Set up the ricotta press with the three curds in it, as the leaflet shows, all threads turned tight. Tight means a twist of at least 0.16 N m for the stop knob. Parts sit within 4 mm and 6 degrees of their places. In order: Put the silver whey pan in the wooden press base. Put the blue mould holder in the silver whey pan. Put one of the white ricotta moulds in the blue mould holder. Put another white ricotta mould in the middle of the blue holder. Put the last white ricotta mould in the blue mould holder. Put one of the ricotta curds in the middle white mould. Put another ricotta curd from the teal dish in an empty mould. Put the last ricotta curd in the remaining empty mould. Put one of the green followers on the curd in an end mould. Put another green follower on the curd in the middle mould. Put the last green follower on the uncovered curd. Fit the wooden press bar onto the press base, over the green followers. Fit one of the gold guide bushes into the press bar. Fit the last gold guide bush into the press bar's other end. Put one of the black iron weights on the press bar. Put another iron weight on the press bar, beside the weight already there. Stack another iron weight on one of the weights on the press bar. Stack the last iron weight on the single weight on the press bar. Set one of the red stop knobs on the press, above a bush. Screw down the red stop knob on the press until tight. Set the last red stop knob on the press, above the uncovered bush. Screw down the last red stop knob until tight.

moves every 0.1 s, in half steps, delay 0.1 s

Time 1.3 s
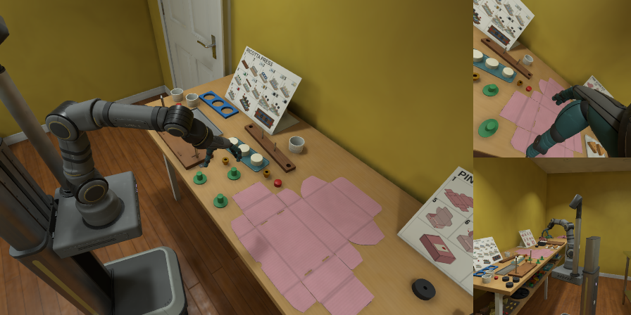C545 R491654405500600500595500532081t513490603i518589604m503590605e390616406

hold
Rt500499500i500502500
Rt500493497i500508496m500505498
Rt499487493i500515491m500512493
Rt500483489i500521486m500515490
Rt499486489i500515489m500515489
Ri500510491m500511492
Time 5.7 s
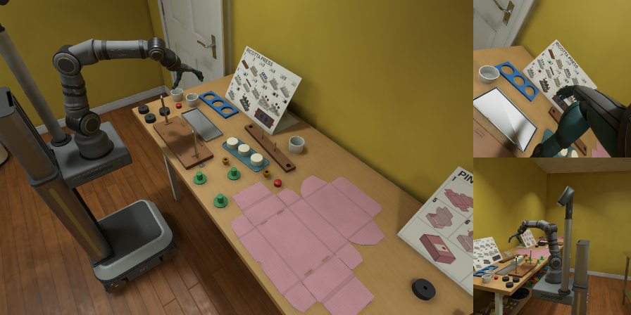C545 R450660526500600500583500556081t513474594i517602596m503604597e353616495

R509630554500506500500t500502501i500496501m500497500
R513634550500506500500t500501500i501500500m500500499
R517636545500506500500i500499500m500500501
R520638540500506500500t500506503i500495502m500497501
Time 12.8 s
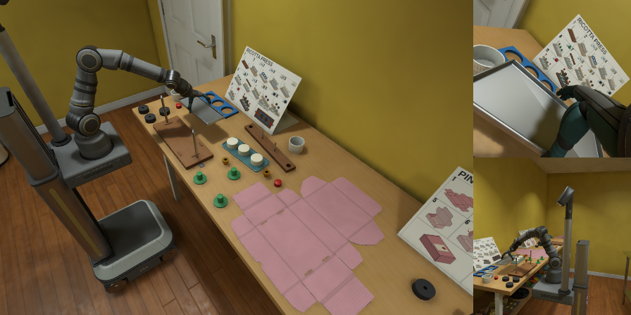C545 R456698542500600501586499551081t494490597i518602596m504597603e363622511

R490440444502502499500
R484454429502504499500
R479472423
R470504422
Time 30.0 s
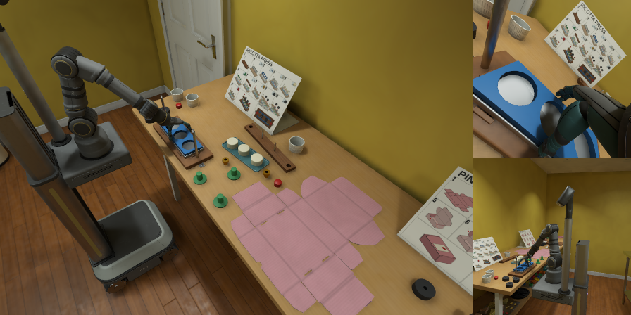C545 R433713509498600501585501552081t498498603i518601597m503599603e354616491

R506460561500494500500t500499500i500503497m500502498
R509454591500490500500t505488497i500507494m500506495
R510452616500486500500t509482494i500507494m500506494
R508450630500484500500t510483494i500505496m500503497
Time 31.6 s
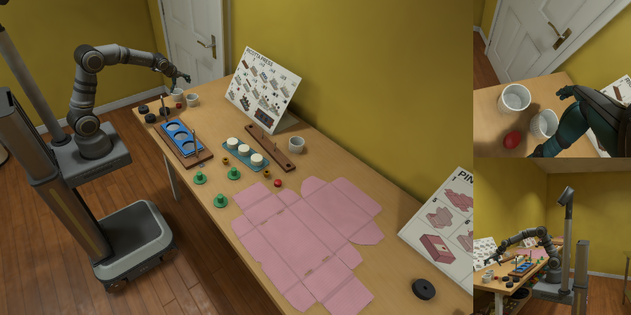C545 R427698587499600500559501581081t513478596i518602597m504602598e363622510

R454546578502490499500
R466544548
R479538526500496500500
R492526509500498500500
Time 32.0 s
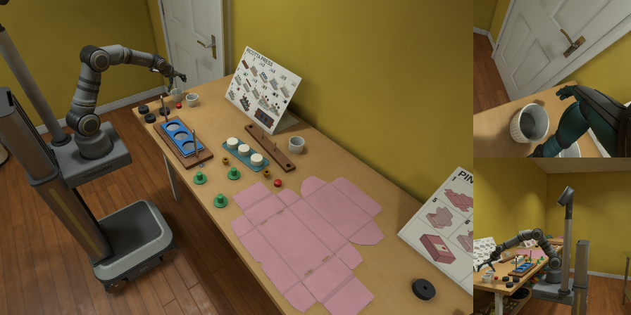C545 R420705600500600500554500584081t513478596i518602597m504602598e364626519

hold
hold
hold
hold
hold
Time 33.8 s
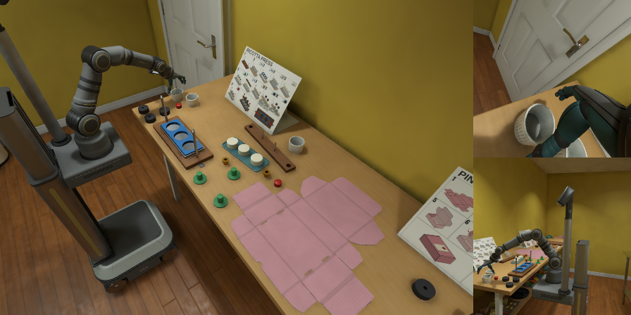C545 R419708600500600500554500584081t513480598i519598600m504600600e365627521

Rt501506503
Rt499503501i500497501
hold
Rt499501500
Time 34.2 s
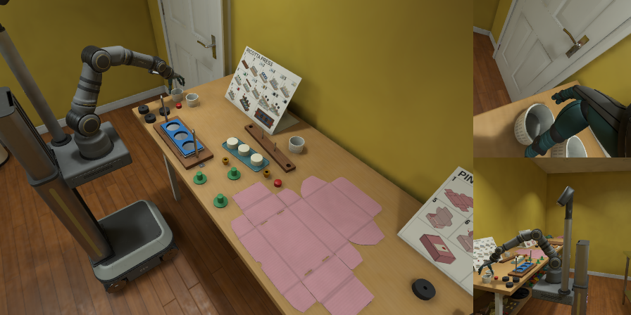C545 R419708600500600500554500584081t514488603i520589604m505590605e365627521

R502506499t500503501i501500500m500496500
R500520497
R500532497
R500538497
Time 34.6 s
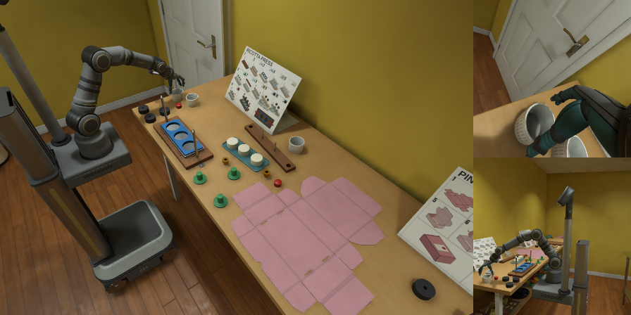C545 R419709600500600500554500584081t513491604i520585606m505587605e365627521

R502536499
R502528499
R502520499
hold
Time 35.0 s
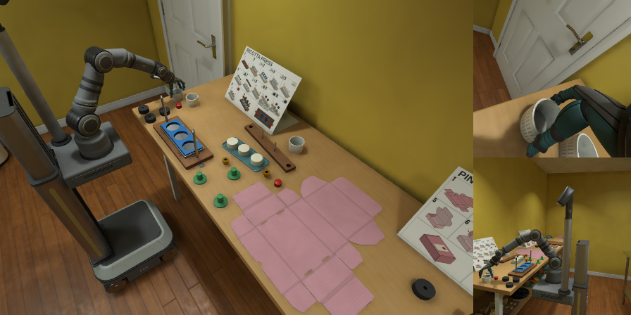C545 R419715600500600500554500584081t513492604i520585606m505586605e366629522

hold
hold
hold
Rt500507501i500497500m500495500
Rt500513501i500491500m500489500
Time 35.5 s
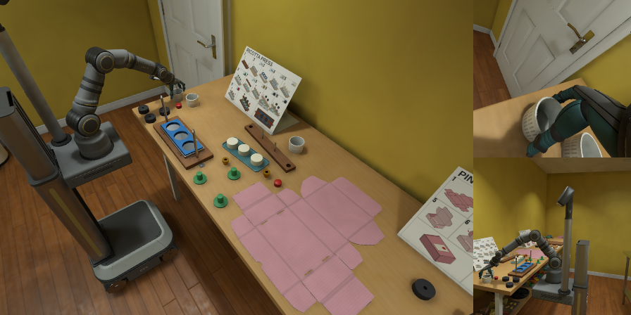C545 R419716600500600500554500584081t513492604i520585606m505586605e367629523

Ri500492499m500488500
Rt500499500i500504499m500502500
Rt500501501i500505500m500504500
Rt500506502i499502501m500501500
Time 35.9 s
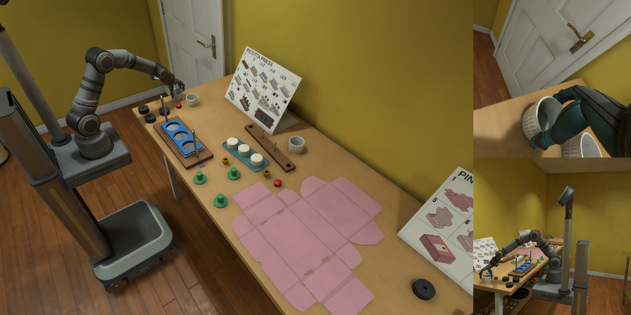C545 R419716600500600500554500584069t513500605i520582606m505579606e367629523

Rt500512500i499493500m500494499
R502498499m500494500
R500490497t500508499
R500478493m500495500
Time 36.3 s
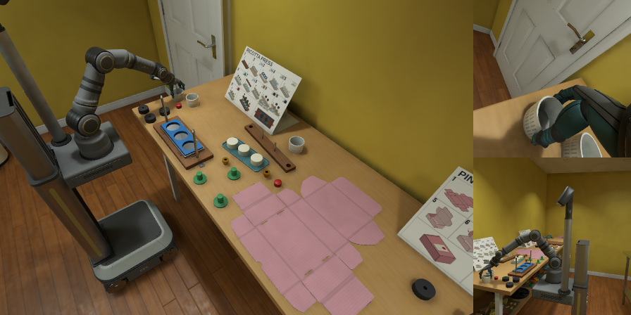C545 R419716600500600500554500584062t513505605i520579606m505578605e367629523

R495466481t500508500i500496501m500494500
R494454462m500493500
R497446434
R505440408
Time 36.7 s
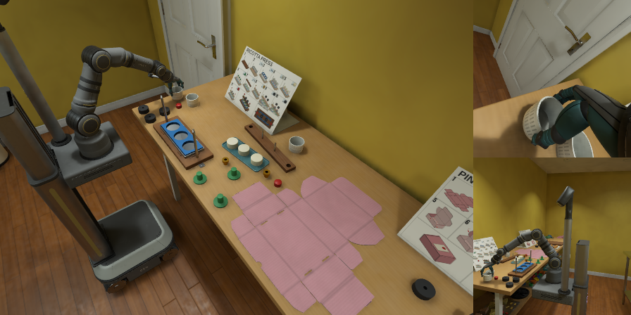C545 R418711597500600500554500584061t513504605i520579606m505577605e365627520

R517440387
R526446377t500510500i500496500
R534456370
R539466367
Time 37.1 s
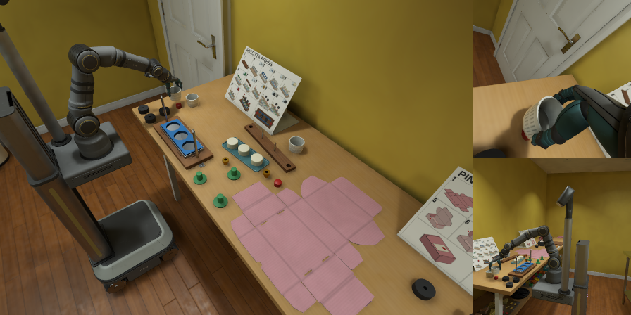C545 R421701579500600500554499584061t513504605i520578606m505577605e361620507

R541474366
R538484365
R531492363
R524500361
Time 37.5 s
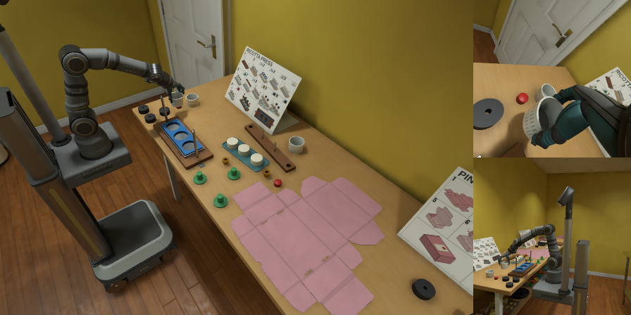C545 R427697557500600500554500584061t513504605i520578606m505577605e356617498

R513508362
R498516368
R485520385
R475520408
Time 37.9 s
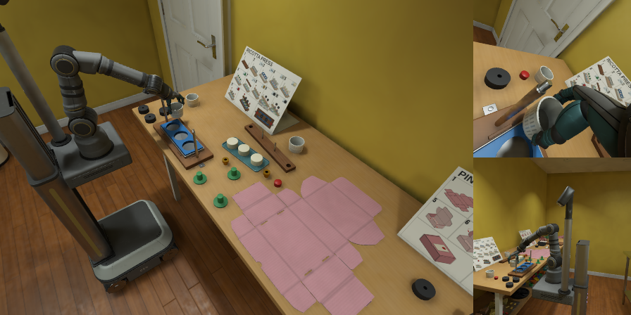C545 R428699535500600501554500584061t513504605i520578606m505577605e351616493

R476522435
R481524462
R490522480
R497514492
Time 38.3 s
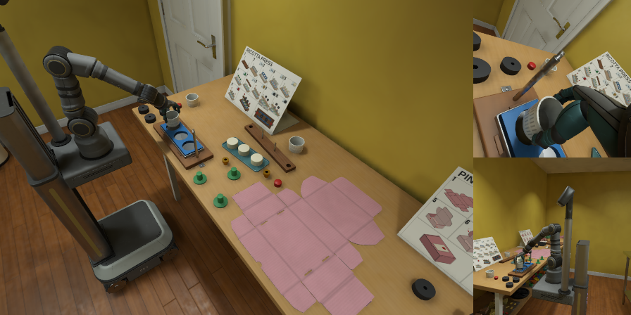C545 R425702525500600500554500584061t513504605i520578606m505577605e347615491

hold
Rt499510499i501497500
hold
hold
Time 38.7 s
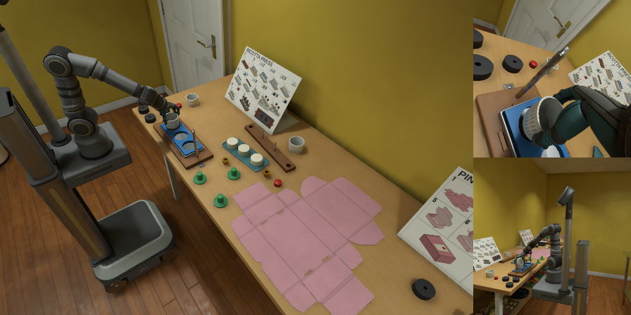C545 R424704524500600500554500584061t513504605i520578606m505577606e347615491

hold
hold
R501500502
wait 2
R500502503500500497500
R498506504500500493500
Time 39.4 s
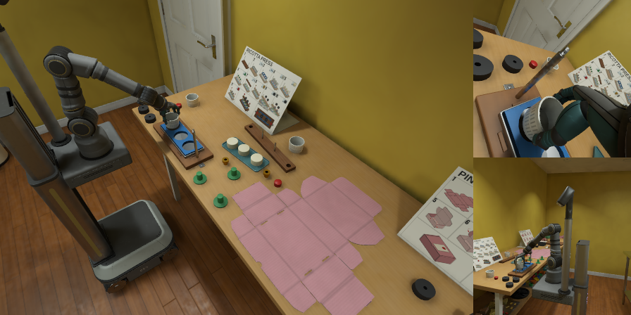C545 R424704525500600500554500584060t513504604i521578606m505577606e348615491

R496510505498500491500
R495512504
R498512501t501510500m500494499
R500514500
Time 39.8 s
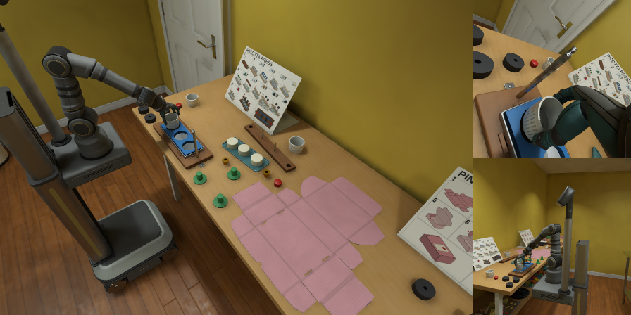C545 R424705525504600499554498584060t513504604i521578606m505577606e347615491

R502514499
R502514499
R500514497
R502514496
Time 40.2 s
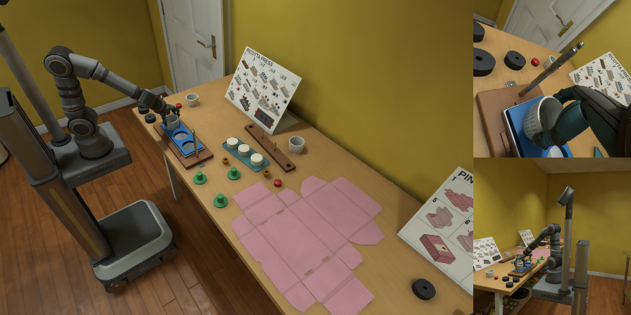C545 R424707525504600499554498584060t513504604i521578606m505577605e348615491

R502512496
R502510496
R502508499
hold
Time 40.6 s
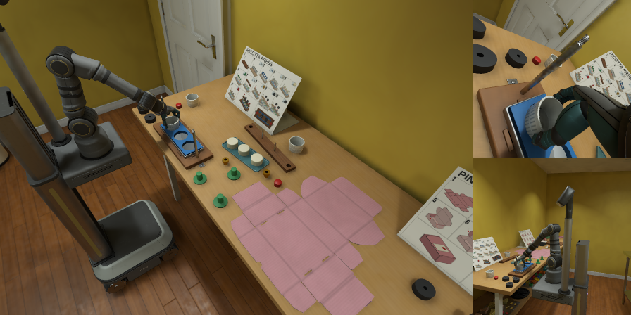C545 R424709525504600499554498584060t513504604i521578606m505577605e349615491

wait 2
R500500500t500509501m500495500
R500498500t500504500i500499500m500498500
Rt500499500i500501500m500501500
R500496500i500501500
R502486499t500498500i500502500m500501500
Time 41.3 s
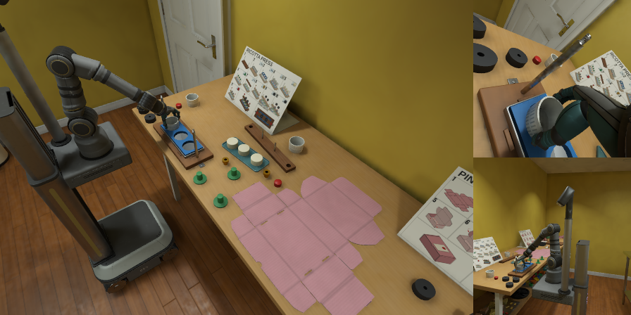C545 R424710525504600499554498584063t513503605i521579605m505578605e349615491

R502476499t500498500i500502500m500502500
R502468499t500496500i500504500m500504500
R502464503t500490499i500508499m500509500
R505462514500498500500i499506499m500507500
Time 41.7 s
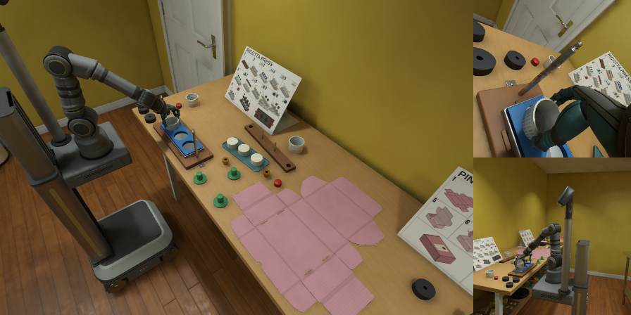C545 R424706524504600499554498584070t513500605i521582605m505581605e347615491

R512458529500494500500t500494500i499502500m500504500
R519462558501488502500
R528466587500480503500
R536474613500474503500
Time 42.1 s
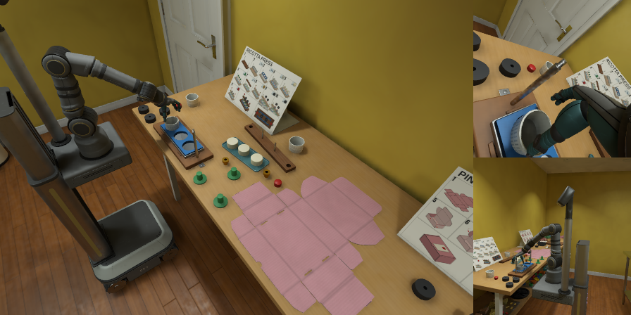C545 R426700530504600500550498586081t513492604i520587605m505587605e346615491

R540484628500470503500
R539492636501466504500
R539500639501466504500
R537510638502466503500
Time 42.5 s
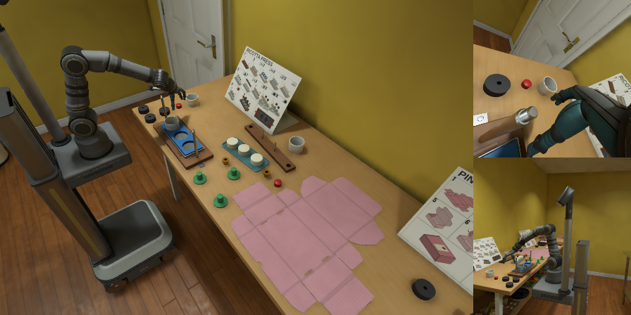C545 R432697550502600499535500594081t513492604i520586605m505587605e357617496

R537518638501470502500
R536526633501478502500
R534532627501486502500
R530536605
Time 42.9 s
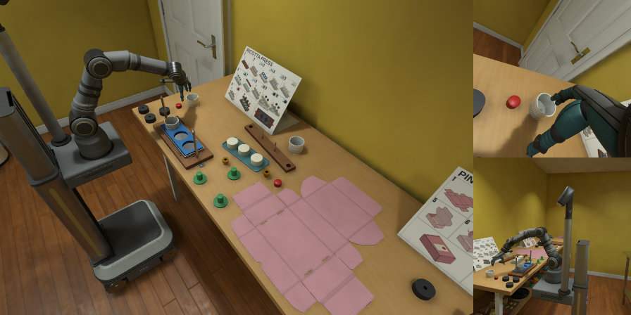C545 R437700572500600499520501598081t513492604i520586605m505587605e372624505

R525536582
R517534552
R510532530
R507522512
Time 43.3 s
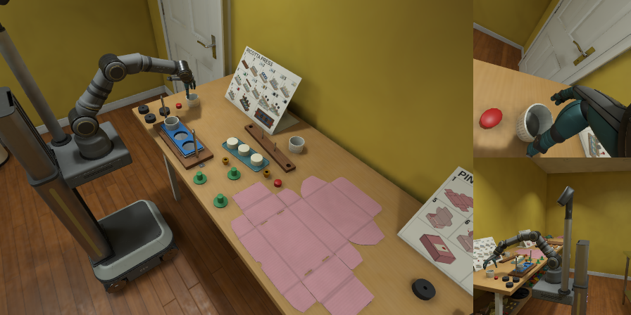C545 R441706586499600499518501598081t513492604i520586605m505587605e381633514

R504512505
hold
hold
hold
hold
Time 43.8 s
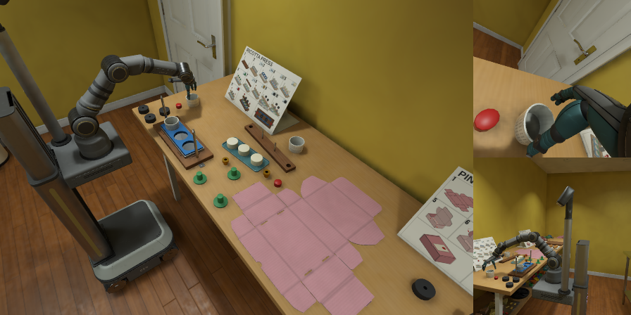C545 R442708587500600500518500598081t513492604i520586605m505587605e382635515

hold
R500498497
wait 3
R499514498
R499528498
R499538498
R502538499
